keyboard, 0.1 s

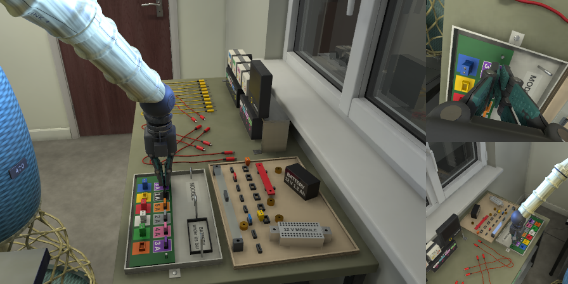R -135 572 771, 0 100 1, 99 0 13, 4. Base. Camera 620, 0 51 86, 100 0 0

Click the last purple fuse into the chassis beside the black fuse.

> f4 x4
